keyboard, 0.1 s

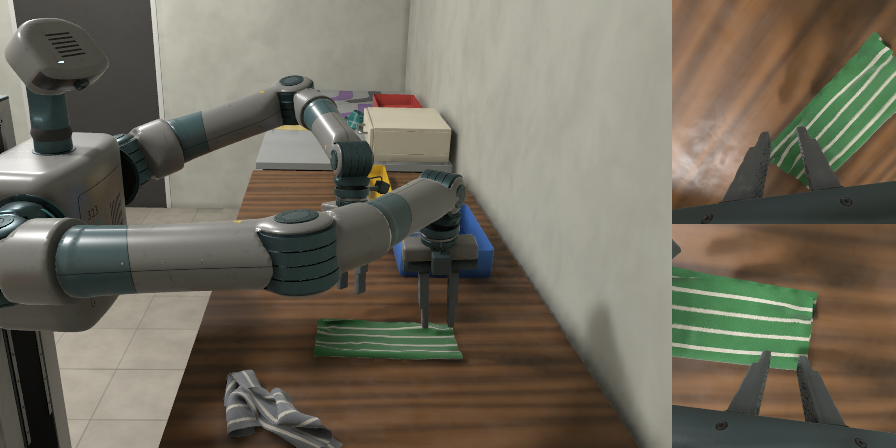R 204 602 1031, 8 99 8, 100 -8 -3, 36. L 45 601 1163, 2 99 -17, 75 -13 -65, 36. Base. Camera 676, 1 37 93, 100 -2 0

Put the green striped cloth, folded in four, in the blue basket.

R> a7 s5 L> d5 s1 q4 j1
